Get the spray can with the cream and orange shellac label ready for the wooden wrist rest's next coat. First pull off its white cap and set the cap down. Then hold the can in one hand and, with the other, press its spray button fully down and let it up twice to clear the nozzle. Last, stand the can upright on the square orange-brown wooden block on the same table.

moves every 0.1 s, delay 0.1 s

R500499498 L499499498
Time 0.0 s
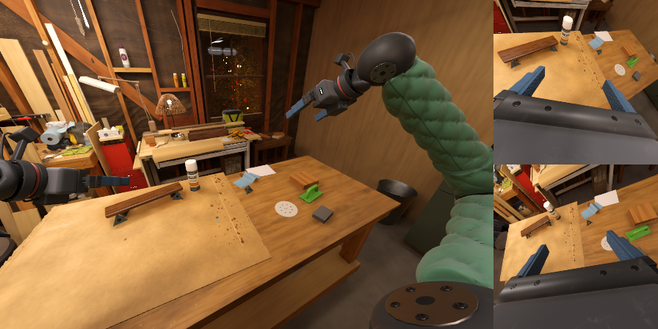C528 R547533378458564564589514544110e667577333 L414565337517556581599490486110e324608230

hold
R499499501500500501500
R497501507500501502500e498501502
R495504513499501502500e497505505
R494506519499501503500e494508507
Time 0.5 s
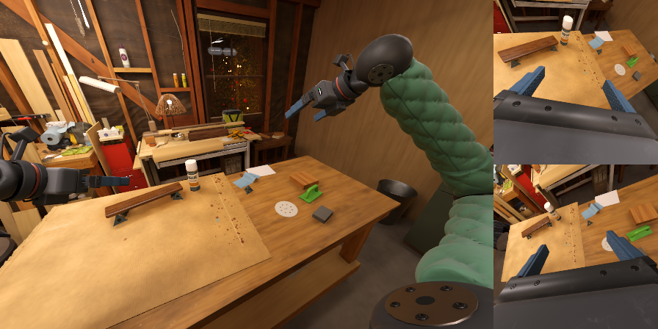C528 R546533381457563564589516543110e666578334 L414565337517556581599490486110e324608230

R492508525499502505500e491511509
R489511530498502505500e489513512
R486515535498502506500e485519515
R483518538498503506500e481520518
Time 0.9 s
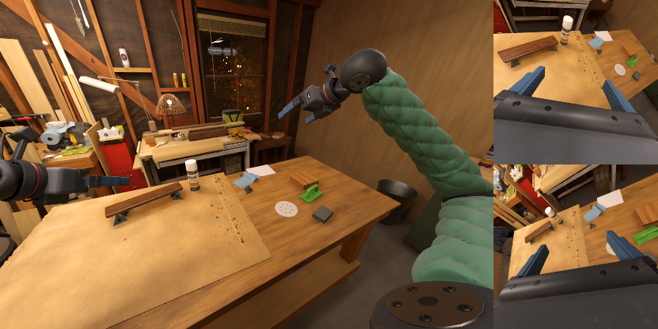C528 R542538394454562564588524541110e661584339 L414565337517556581599490486110e324608230

R479523541498503506500
R474526544499503505500
R469531545499503504500e470524525
R464535545499503504500e469522524
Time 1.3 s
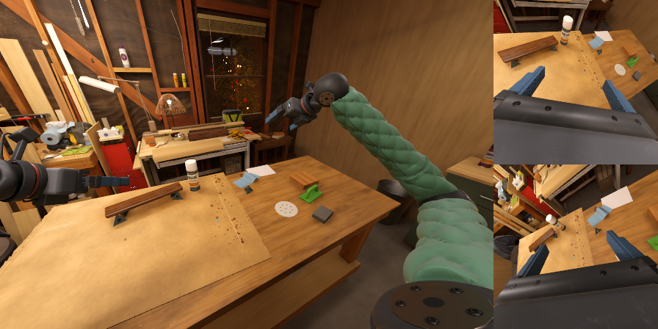C528 R532550413452561563588532536110e651593347 L414565337517556581599490486110e324608230

R459539544500503503500e466523525 L500498498
R453543542501502502500e462523526
R447546539e458522527
R445546534502501500500e456519526
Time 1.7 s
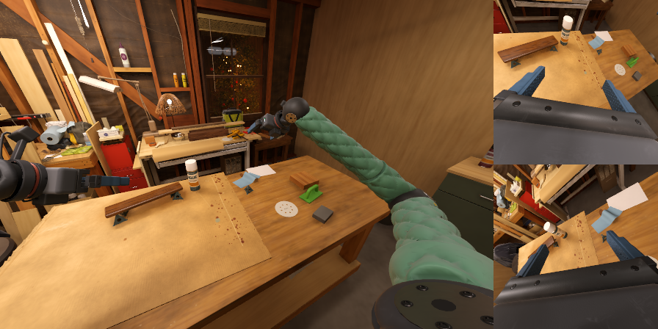C528 R513568433452559564588536533110e637602357 L414564336517556581599490486110e325607230

R441549530503500498500e456517525
R438550525504499497500e453514525
R438547519505498497500e454511523
R439545514506497496500e455509521
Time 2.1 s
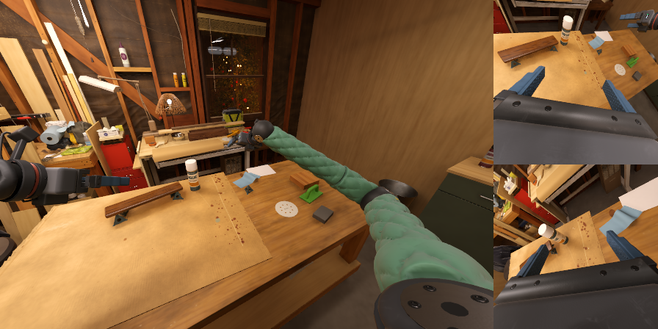C528 R488591446454559566589531534110e619607367 L414564336517556581599490486110e325607230

R439544510506497495500e454508520
R442541506507496495500e455503519
R444539502507495494500e456502517
R451533500507495494500e459502514
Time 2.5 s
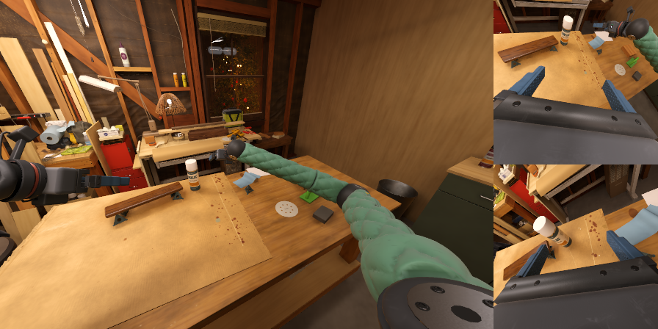C528 R462611451454556569588521542110e602608374 L415564336517556581599490486110e325607230

R455530497508495495500e462501512
R460526496507495495500e465499511
R465523495506495495500e468498510
R471518496506496496500e472498508
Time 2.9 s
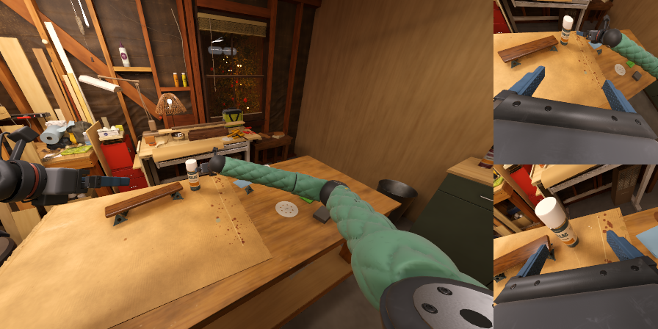C528 R443624450454552571586509550110e589607379 L415564336517556581599490486110e325607230

R478515496505497497500e476499506
R483511496504497498500e480500504
R489507497503498498500e485500503
R494503498
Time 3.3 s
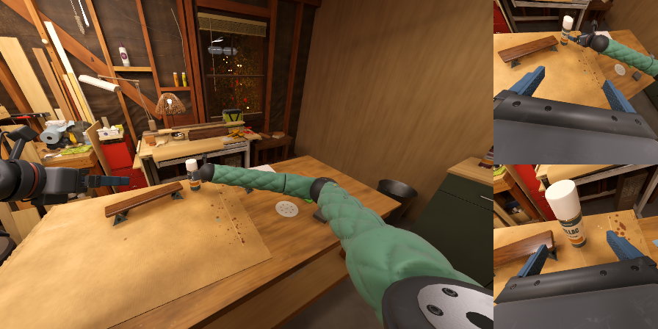C528 R433631449452549573584501554110e583606381 L415564336517556581599490486110e326607230

hold
R501499499500499500500
hold
hold
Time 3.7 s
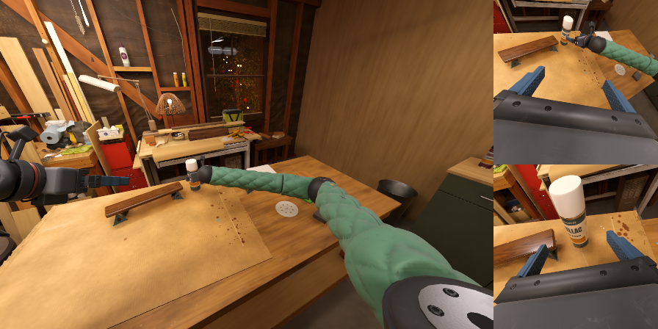C528 R432632449452549573583500555110e582606381 L415564336517556581599490486110e326607230

hold
R500498499
R500497499
R501496498
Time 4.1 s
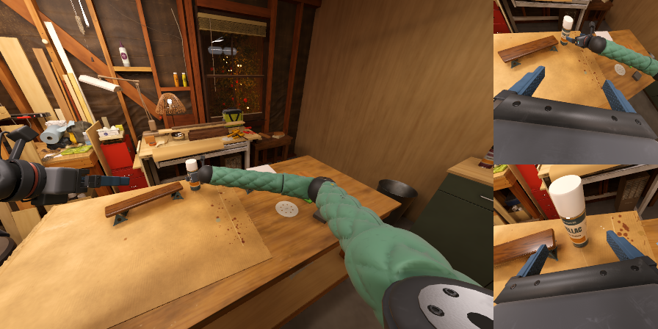C528 R432631449452549573583500555110e582606381 L415564336517556581598490486110e326607230

hold
hold
hold
R497505506500500500484
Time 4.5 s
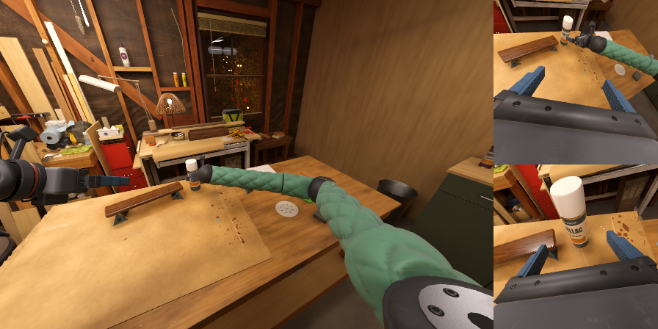C528 R432631448452549573583500555110e582605381 L415564336517556581598490486110e326607230

R492511513
R487517520
R485520525
R483523527
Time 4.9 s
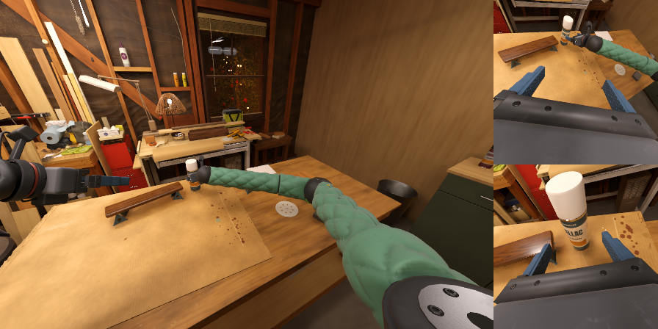C528 R427637456452549572583500555094e575608381 L415564336517556581599490486110e325607230

R483523527
R484520525
R487515522
R490511517
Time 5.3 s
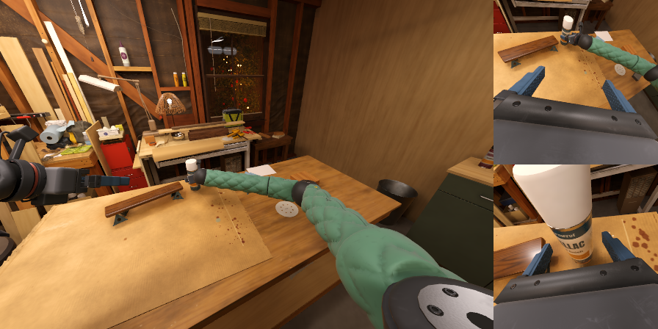C528 R421646466452550572583500555094e566610381 L415564336517556581599490486110e326607230

R494507512
R497502506
hold
hold
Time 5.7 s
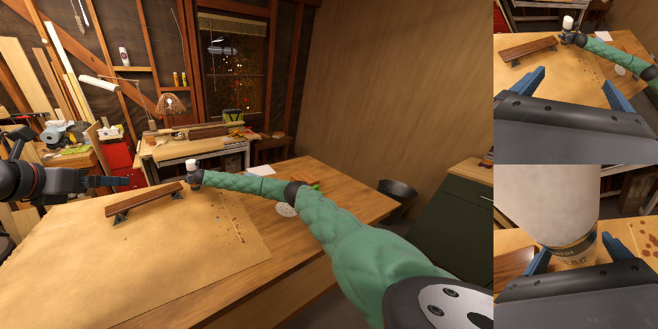C528 R417651472452549573583500555094e560611381 L415564336517556581599490486110e326607230

R502498499500501500460
R501499499500501500460
R501499499500500500460
R501498499500500501460
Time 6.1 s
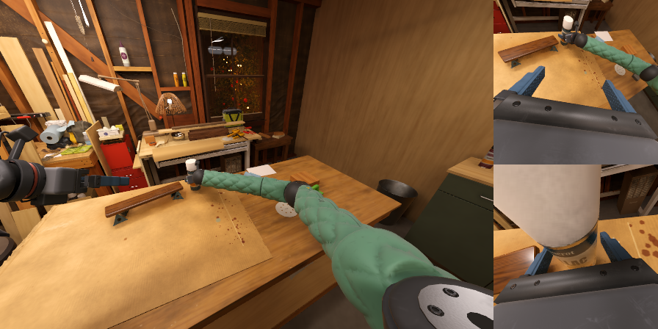C528 R417651472453549573584500555067e559611381 L415564336517556581598490486110e326607230

R501498499500500501490
R501498499500500500490
R501498499500500500490
hold
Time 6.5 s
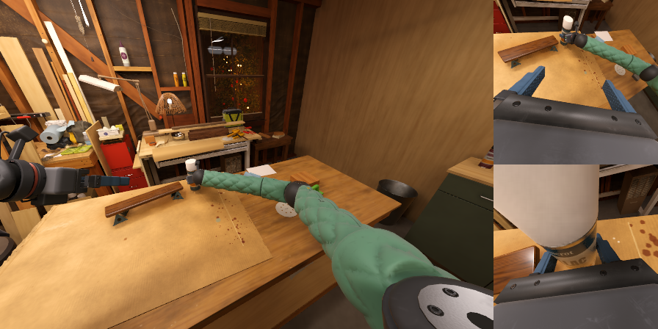C528 R417651472453549573584500555065e559611381 L415564336517556581598490486110e326607230

hold
hold
hold
hold
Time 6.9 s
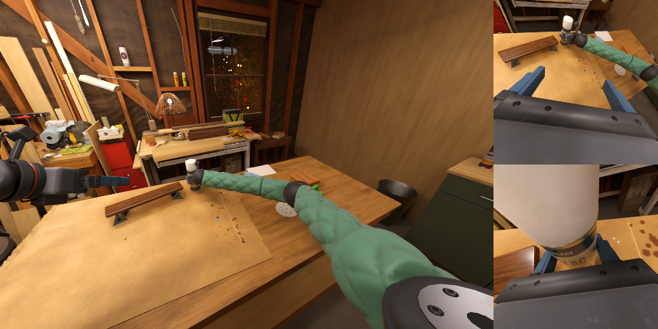C528 R417651472453549573584500555065e559611381 L415564336517556581598490486110e326607230

R502498500
hold
R503498500
hold
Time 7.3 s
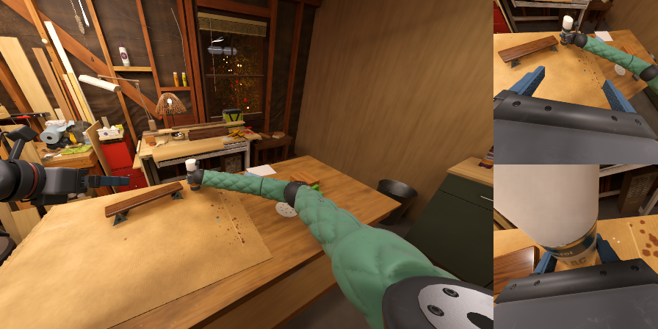C528 R417651472452549573584500555065e560611381 L415564336517556581598490486110e326607230

R502498499
hold
R501496499
R501487499500497500500 L503499502500502500500
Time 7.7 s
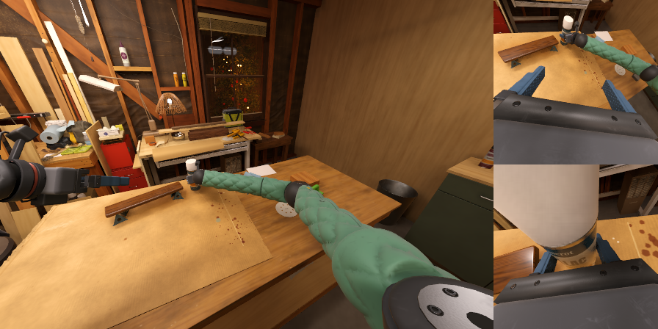C528 R417651472452549573584500555065e560611381 L415564336517556581598490486110e326607230

R501475497501494500500 L504499506500504501500
R502463493500491501500 L505499508501506501500
R502456486500489501500 L505499510501508501490
R504455475500487500500 L505500512500509501500
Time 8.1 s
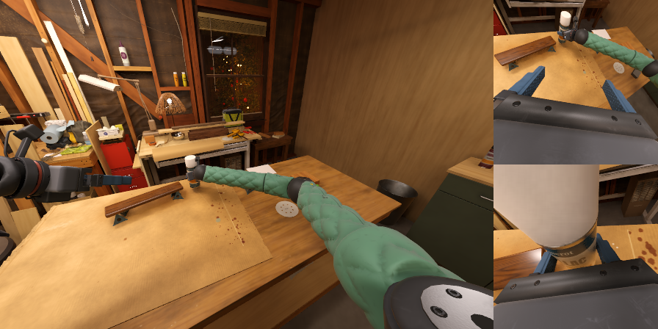C528 R417639470445549568578500563065e566602383 L416565338523556580597491479110e327608230

R506462464500486500500 L506500514500510502500
R509471456500486500500 L507500515501511502500
R510479452499487500500 L507500516501511501500
R510484449499487500500 L505501516500511501500
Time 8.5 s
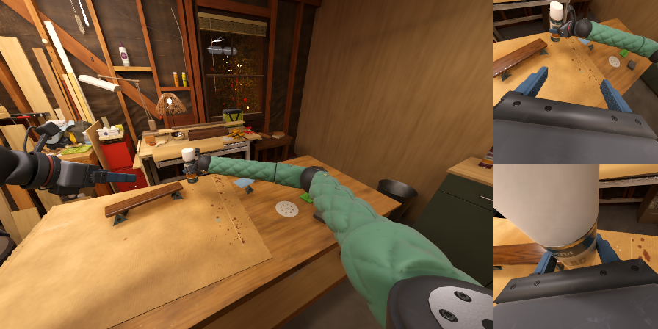C528 R420625454433549556564500577065e580593384 L418565345533556576593494464100e328610235

R510485449500487500500 L505501516500511502500
R510485448500488500500 L506501515501511502500
R510486448499488500500 L506500514501511501500
R510486448500488500500 L505500514500511501500
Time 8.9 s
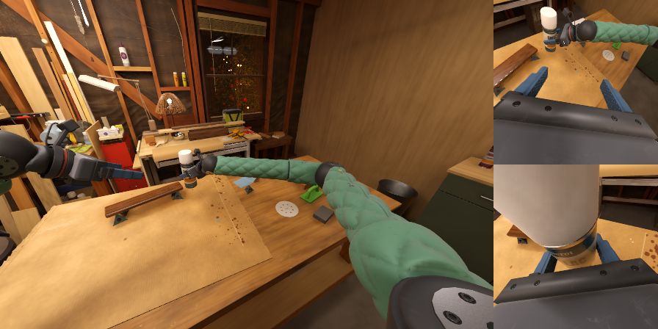C528 R424619432424549543549500587065e592588383 L420566353545557569585496448100e330611240

R510485448500488501500 L505501515500511502500
R510486447499487501500 L505501515501511502500
R511486447499487500500e515489497 L505501515501511501500
R511485447500488500500 L504501513500510501500
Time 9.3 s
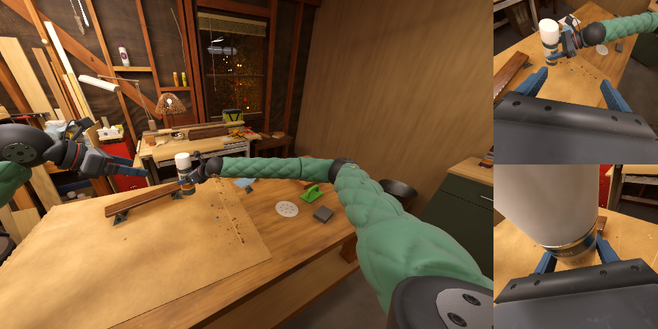C528 R429614410417549528532500595065e601583381 L422567360554558561575498434100e333612247

R511485447500488500500 L504500512500509502500
R510486451500489500500 L503499510501508501500
R508488456500490500500 L502500508500507501500
R506491465500492500500 L502500505500505501500
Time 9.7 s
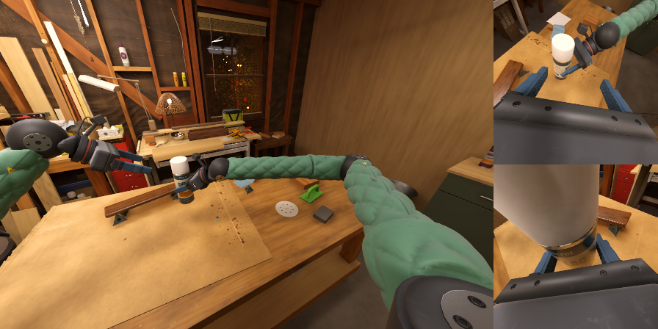C528 R433608388414549514516500599065e607578379 L423568365561559553566499425100e335612253

R504493476500494500500 L501499504500503500500
R502495486 L500499501500502500500
hold
hold
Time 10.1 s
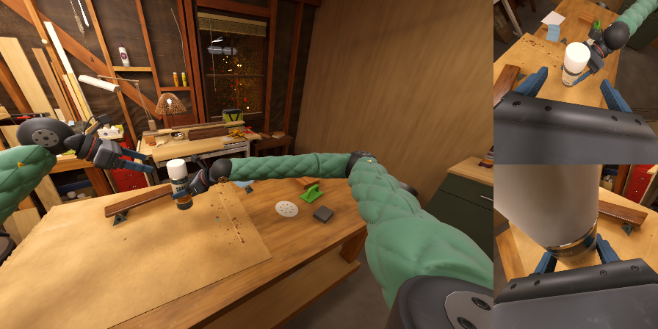C528 R435606380413549508510500600065e609576379 L423568367563559550562500422100e336612254

hold
hold
hold
R499498498 L500497497
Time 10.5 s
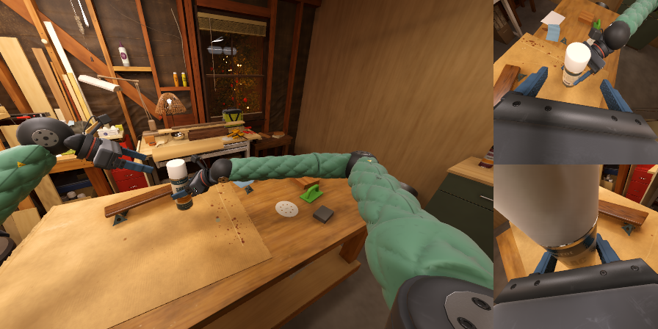C528 R435607380413549508510500600065e609576379 L423568367563559550562500422100e336612254

hold
hold
R500498498 L508504504
L516511512
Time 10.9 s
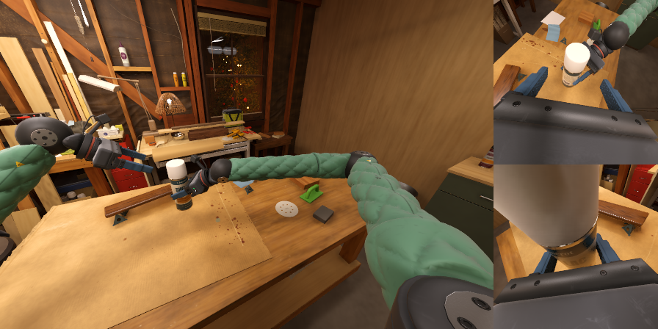C528 R435607380413549508510500600065e609577379 L423568367563559550562500422100e337612255

L524518518
L530522522500500500494
L531522522
L527519520501499500500
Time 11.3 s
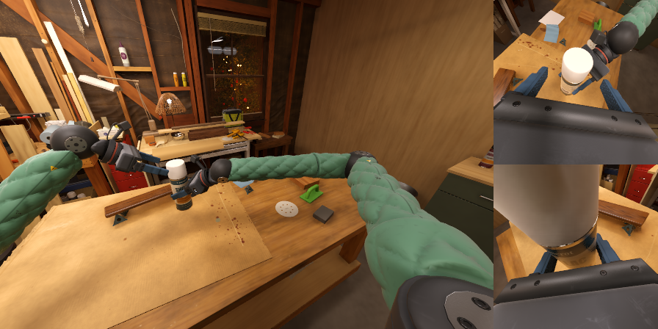C528 R434607380413549508510500600065e608577379 L434577376563559550562500422094e343617264

R500498497 L521514515
L515508509
L507503503
hold
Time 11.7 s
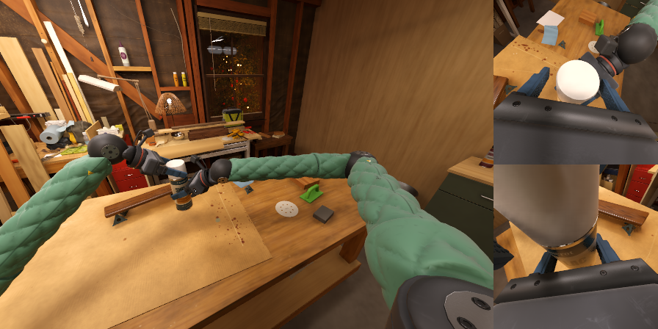C528 R434607380413549508510500600065e608577379 L443583383563559551563500422094e347619268

hold
L499498499500500500460
L499498499500500500460
L500499498500500500460
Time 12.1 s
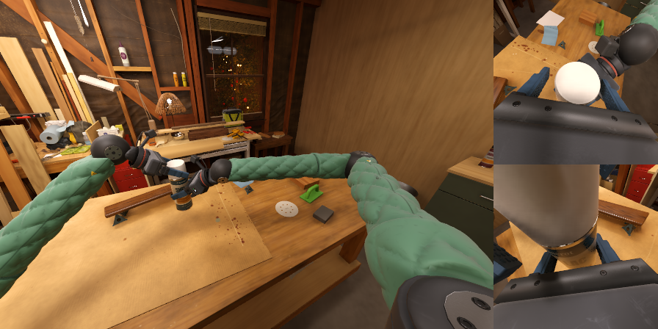C528 R434607380413549508510500600065e608577379 L443583383563559551563500422090e348619269

L500499498500500500460
L500499498500500500490
L500498498500500500490
L500499498500500500490
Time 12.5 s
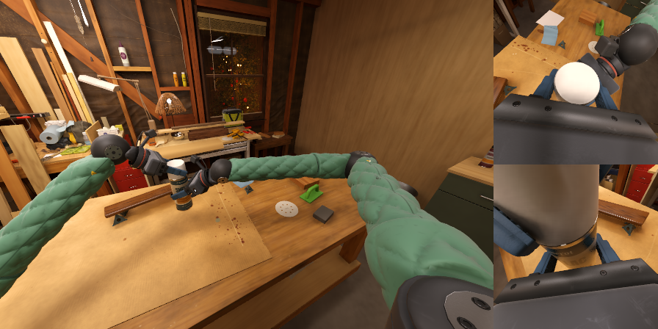C528 R434607380413549508509500600065e608577379 L443583383563559551563500422063e348619268

hold
hold
hold
hold
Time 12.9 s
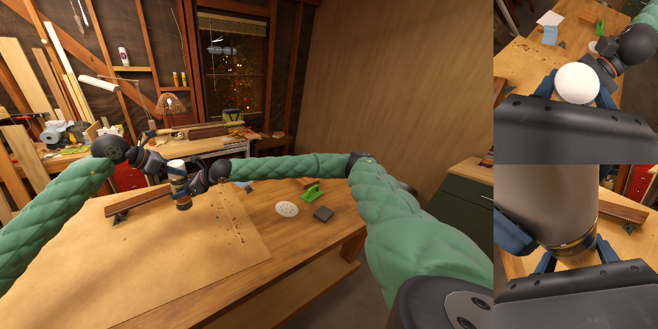C528 R434607380413549508509500600065e608577379 L443583383563559551563500422063e348619268

L500494499
L500488499
L500480498
L499476498
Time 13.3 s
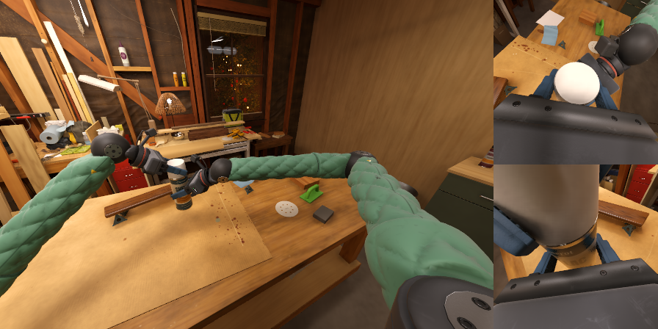C528 R435607380413549508510500600065e608577379 L443580383563559550563500422063e348616270

L499473498
L499473498
L499483498
hold
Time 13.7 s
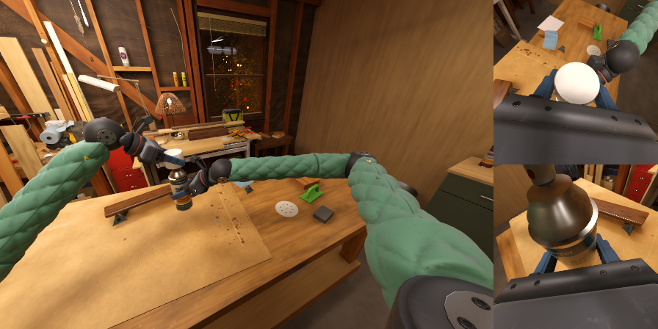C528 R434607380413549508510500600065e608577379 L443570383563559551563500422063e347611274

hold
L490498492501498500500
L480498484501496500500
L469498475500493500500
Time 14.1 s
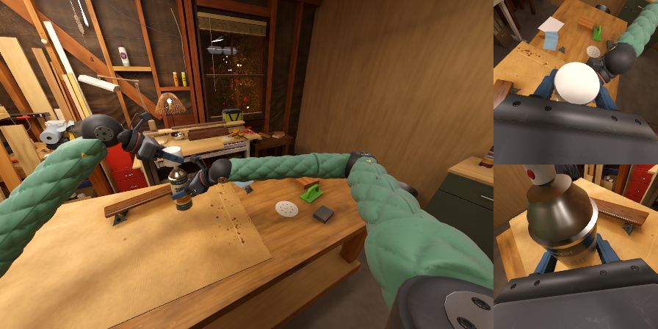C528 R434607380413549508510500600065e608577378 L440570381562559552564501423063e344611269

L463499470500492500500
L461505467500491500500
L463515467499490500500e482513452
L469526468500489500500
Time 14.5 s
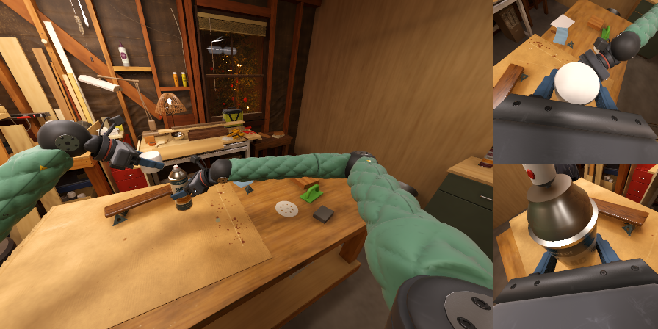C528 R435607380413549508510500600065e609577379 L425572368554559560574501433063e335613250

L477535471500489500500
L483541474500490500500
L487545476500491500500
L489545477500491500500
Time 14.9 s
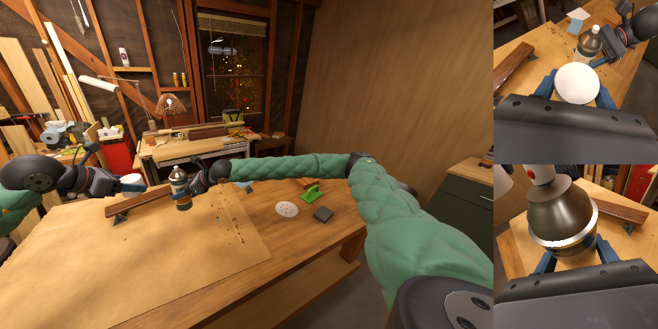C528 R434607380413549508509500600065e608577379 L415589356544559568584501445063e331622227

R501498499 L489545477500491500500
L489545477499490500500
L489546476499490500500
L489545477500491501500
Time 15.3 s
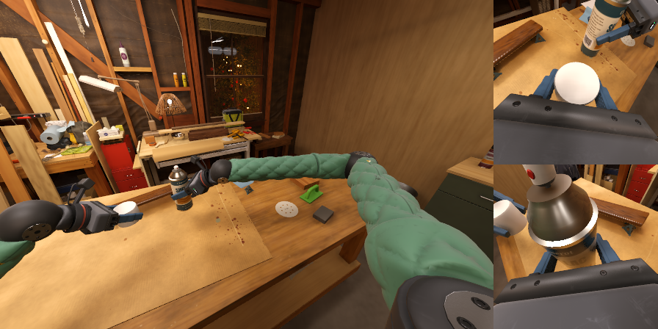C528 R435607380413549508509500600065e608577379 L410609347534559573591500458063e331628206

L489545477500491501500
R500498499 L489545477500490500500
L489544477500490500500
L489545477500491500500
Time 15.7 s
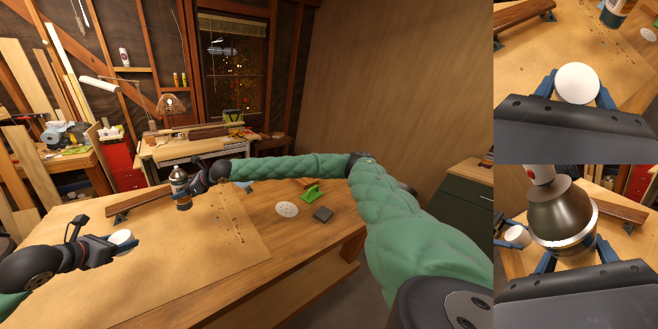C528 R434607381413549508510500600065e608577380 L405630337523559578596500472063e335633186

L490545479500492500500e510509465
L492547483500493501500e512511472
L495547487500495501500e514515479
L498540493500497500500e513516488
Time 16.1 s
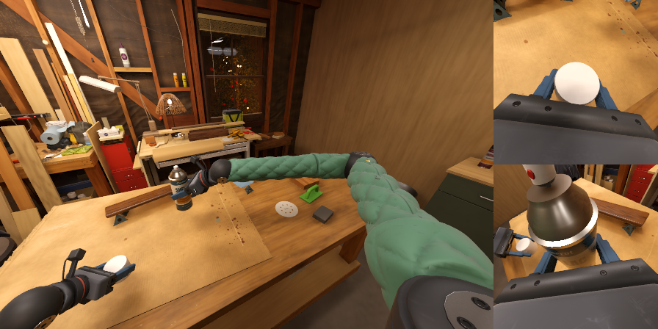C528 R434607381413549508510500600065e608577380 L400651329514559580598501483063e340637171

L500532498e510513495
L501524499
R502498499 L501517499
L501508499
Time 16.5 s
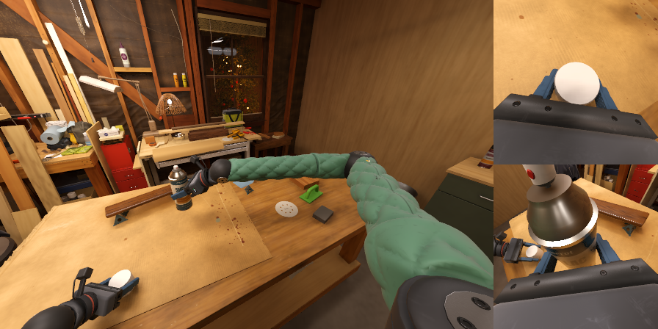C528 R434607381413549508509500600065e608577380 L400665328512559580599501484063e343641168

L501501499500500500529
R501498499
hold
hold
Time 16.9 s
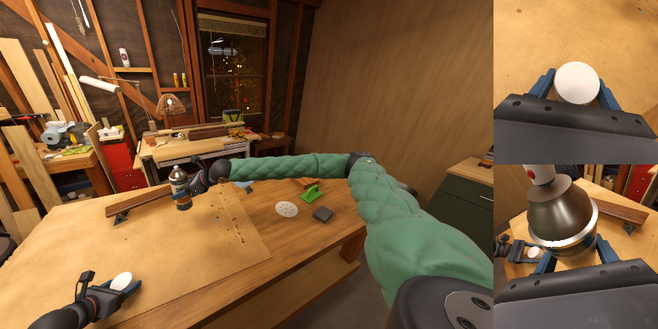C528 R434607381413549508510500600065e608577380 L400666328512559580599500484092e344641168

hold
hold
hold
L501498500
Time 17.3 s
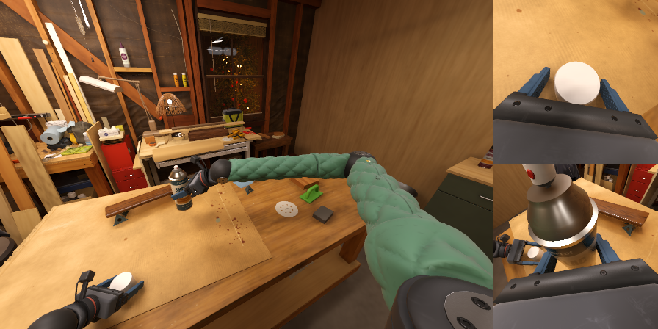C528 R434607381413549508510500600065e608577380 L400666328512559580599500484092e344641168

L501498501
hold
hold
L501499499
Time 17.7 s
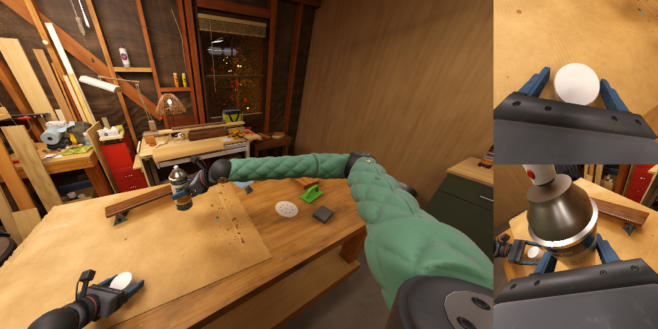C528 R434607381413549508510500600065e608577380 L400666328512559580599500484092e344642169

hold
L501497499
L501488496
L500477493
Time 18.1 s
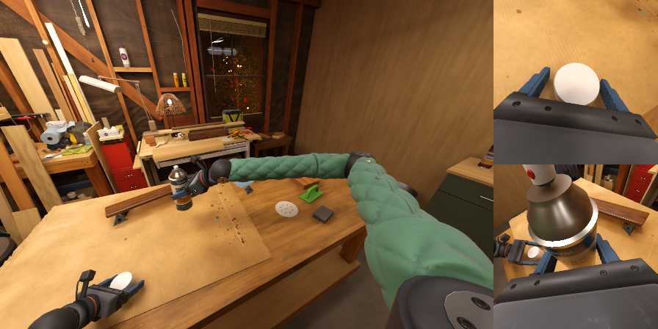C528 R434607381413549508510500600065e608577380 L400665328512559580599500484092e343641168

L500465491
L500457492500501500500e484479506
L504452499500503500500e483480517
L508452509500506500500e485488528
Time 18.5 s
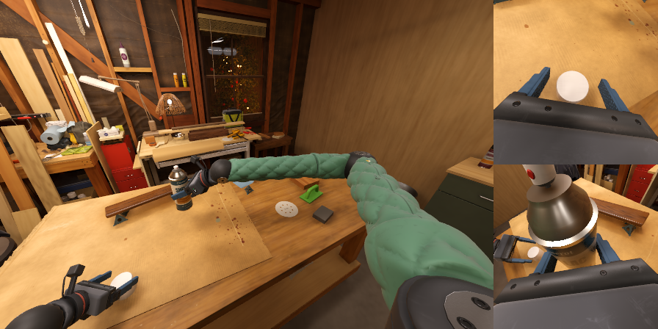C528 R434607381413549508510500600065e608577380 L400649325513559580599500483092e337632170

L512454518500508500500e488494539
L514456523500509500460
L514456524500509500460
L514456523500509500460
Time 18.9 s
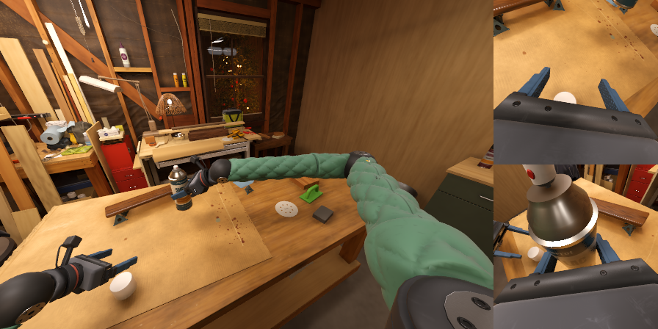C528 R434607381413549508509500600065e608577380 L405630334523559577596500472082e332630188

L514455523500509500460
L515454524501510500460
L515456524501510500460
L515456523500509500471
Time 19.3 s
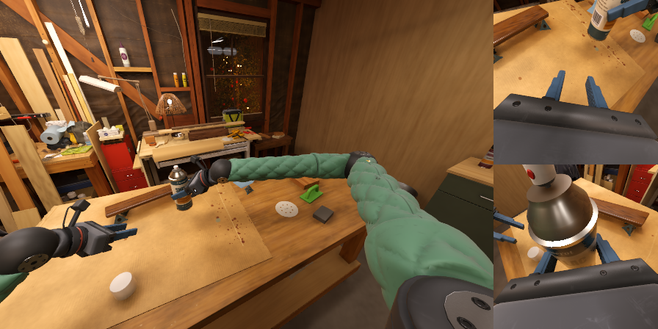C528 R434607381413549508510500600065e608577380 L410611344533559574591501458018e331627208

L514455523500509500500e500487552
L514456523500509499500
L514455523500510499500
L514457522500510500500
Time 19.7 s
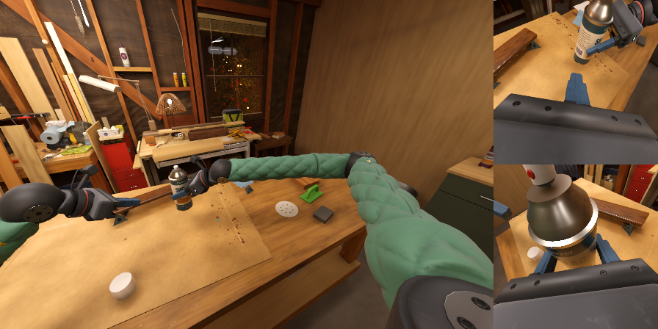C528 R434607380413549508510500600065e608577379 L416592355544559568584500446000e331621230

L515456523500509500500
L517459525500509500500
L524468528501511500500
L530479530501511500500
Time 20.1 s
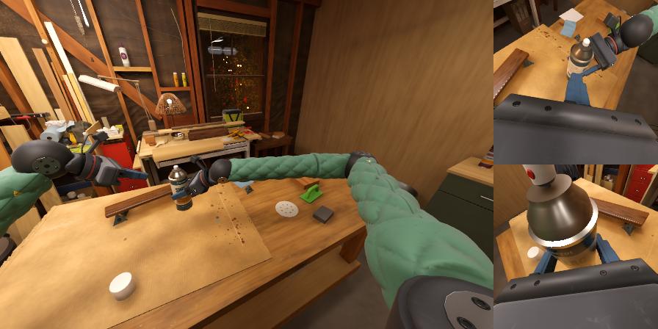C528 R434607380413549508510500600065e608577379 L423574366553559560575500434000e336613252

L532493527500510500500
L532502523500508500500
L525506517501506500500
L517505511501504500500
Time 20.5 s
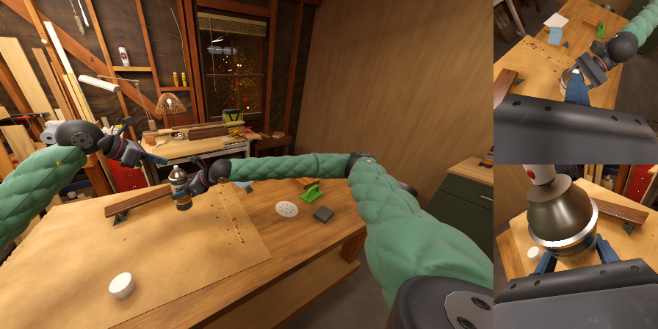C528 R434607380413549508510500600065e608577379 L437573378561559552564500424000e344613267

L507502504
hold
hold
hold
